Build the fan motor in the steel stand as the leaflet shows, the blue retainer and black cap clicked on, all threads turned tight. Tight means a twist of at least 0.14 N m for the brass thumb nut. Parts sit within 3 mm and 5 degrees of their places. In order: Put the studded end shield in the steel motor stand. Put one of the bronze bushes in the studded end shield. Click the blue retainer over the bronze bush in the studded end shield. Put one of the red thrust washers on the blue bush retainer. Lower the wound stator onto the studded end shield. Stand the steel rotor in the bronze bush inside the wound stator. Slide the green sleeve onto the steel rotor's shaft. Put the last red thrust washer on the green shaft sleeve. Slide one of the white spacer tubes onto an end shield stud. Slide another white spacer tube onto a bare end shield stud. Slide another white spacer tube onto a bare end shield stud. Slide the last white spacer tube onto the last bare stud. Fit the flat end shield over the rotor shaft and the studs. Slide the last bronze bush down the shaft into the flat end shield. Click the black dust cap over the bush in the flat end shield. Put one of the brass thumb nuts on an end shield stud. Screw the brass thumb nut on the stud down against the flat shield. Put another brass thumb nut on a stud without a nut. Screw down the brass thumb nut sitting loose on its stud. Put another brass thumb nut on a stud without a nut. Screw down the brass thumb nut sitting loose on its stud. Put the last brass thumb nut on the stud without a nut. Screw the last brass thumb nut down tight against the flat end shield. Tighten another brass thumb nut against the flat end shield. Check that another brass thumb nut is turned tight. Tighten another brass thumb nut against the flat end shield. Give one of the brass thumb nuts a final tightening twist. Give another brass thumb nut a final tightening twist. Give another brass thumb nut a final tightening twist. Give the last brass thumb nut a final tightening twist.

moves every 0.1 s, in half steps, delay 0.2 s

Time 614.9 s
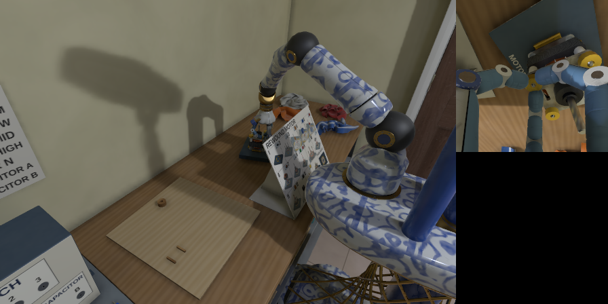C532 R543646515500600500473500596014t500487632i515504632m489512632e557534451

R502500500500510500500
R500500500500512500500t501517486i467500474m519473473
R500500500500512500500
R502500500500510500500
R502500500500510500500
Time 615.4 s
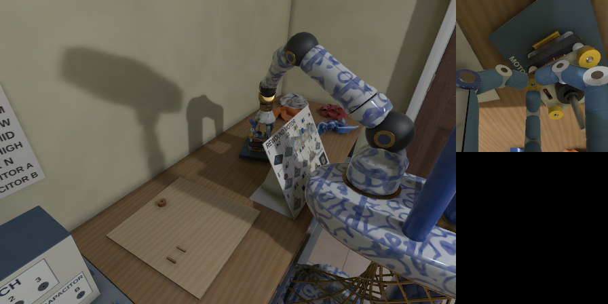C532 R543646515500600500481500598013t500487632i515504632m487509632e556534451

R502500500500508500500
R502500500500506500500
Rt501517486i467501473m520475473
hold
hold
